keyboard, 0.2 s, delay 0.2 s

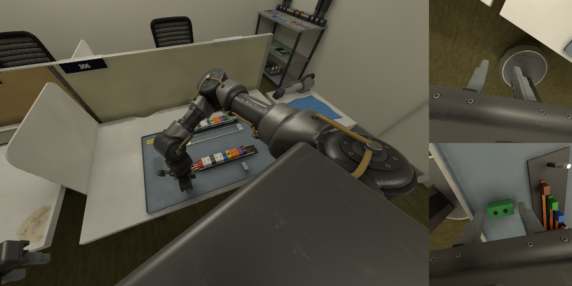R -124 648 249, 0 100 0, -28 0 96, 60. L -465 480 -31, 0 100 0, 81 0 59, 42. Base. Head -36 53. Camera 687, 0 80 60, 100 0 0

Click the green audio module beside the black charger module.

R> f1
